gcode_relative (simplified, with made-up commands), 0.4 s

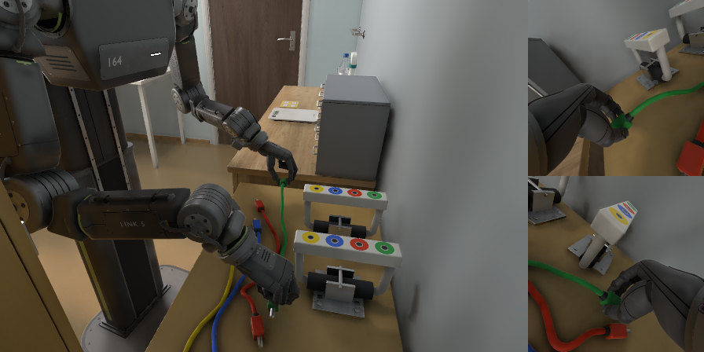R 516 -181 809, 4 5 -100, 99 15 5, 15, tips 13 24 104, 20 51 105, 5 52 105, -8 34 54, -18 33 49. L 402 173 825, 28 -13 -95, -94 -23 -24, 14, tips 13 -25 104, 19 -52 106, 6 -51 105, -8 -34 48, -18 -34 44. Base. Camera 639 -521 1246, -34 80 -49, 92 40 0

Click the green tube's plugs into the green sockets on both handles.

T1 G91 G1 X1.6 Y5.0 Z61.9 A15.0 B0.5 C-3.3 S0.3
T1 M100 (thumb) 0.1 2.9 -1.1
T1 M100 (index) -0.7 -2.8 -0.9
T1 M100 (middle) -0.6 -2.9 -1.1
T1 M100 (ring) 0.0 0.0 -1.5
T1 M100 (little) 0.8 1.0 -2.2
T2 G91 G1 X46.9 Y-18.6 Z31.1 A-11.0 B-8.9 C-6.2 S0.2
